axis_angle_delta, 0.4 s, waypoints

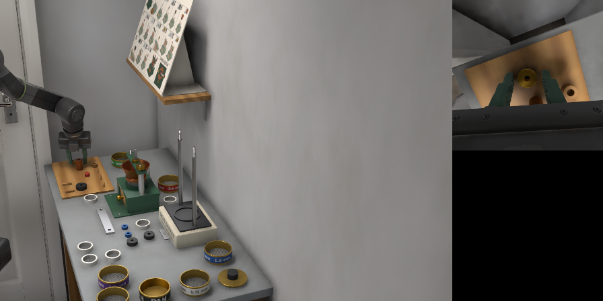R 539 -203 25, 24 8 -97, 32 -95 0, 42. Base. Camera -1303 -1129 989, 89 18 -42, 21 -98 2

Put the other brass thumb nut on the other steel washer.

position: 0.1 0.0 0.0; gripper: 3.2
base: 0.0 0.0 0.0
